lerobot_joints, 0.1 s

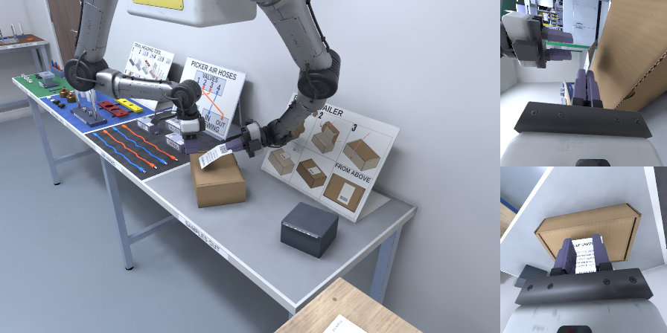R joints 17 25 -125 118 1 -88 -28, -38 -93 159, 0 0 -100, -52 -86 0, 30. L joints -43 7 -64 54 31 72 -134, -146 -28 144, 84 -50 -21, -18 11 -98, 0. Torso joints 676. Base. Camera 577 788 688, -61 -62 -49, -71 71 0
{"right_j1.pos": 17.4, "right_j2.pos": 25.4, "right_j3.pos": -124.6, "right_j4.pos": 118.4, "right_j5.pos": 0.7, "right_j6.pos": -88.1, "right_j7.pos": -28.1, "right_grip.pos": 32, "left_j1.pos": -42.7, "left_j2.pos": 7.1, "left_j3.pos": -64.5, "left_j4.pos": 54.0, "left_j5.pos": 31.0, "left_j6.pos": 71.7, "left_j7.pos": -134.3, "left_grip.pos": 0, "t1.pos": 676.1, "forward.pos": 0.0, "left.pos": 0.0, "turn_left.pos": 0.0}

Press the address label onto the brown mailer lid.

{"right_j1.pos": 17.0, "right_j2.pos": 25.1, "right_j3.pos": -124.5, "right_j4.pos": 117.7, "right_j5.pos": 0.5, "right_j6.pos": -87.8, "right_j7.pos": -27.9, "right_grip.pos": 32, "left_j1.pos": -42.3, "left_j2.pos": 6.7, "left_j3.pos": -64.5, "left_j4.pos": 52.7, "left_j5.pos": 31.0, "left_j6.pos": 72.2, "left_j7.pos": -133.8, "left_grip.pos": 0, "t1.pos": 675.9, "forward.pos": 0.0, "left.pos": 0.2, "turn_left.pos": 0.0}
